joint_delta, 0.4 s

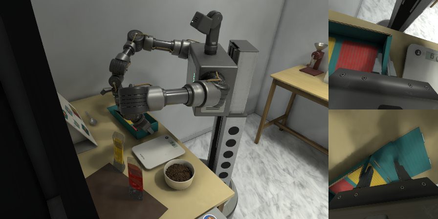R joints 102 5 -115 86 -66 15 -23, 537 -59 23, -3 2 -100, 25 -97 -3, 59. L joints 102 29 -123 119 -43 25 -147, 352 131 20, -45 -31 -83, -56 83 -1, 9. Torso joints 640. Base. Camera 340 1149 808, -5 -84 -54, -100 4 3

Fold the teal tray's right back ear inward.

R496456502444496519493501 L490504497490504513493491 B500500500
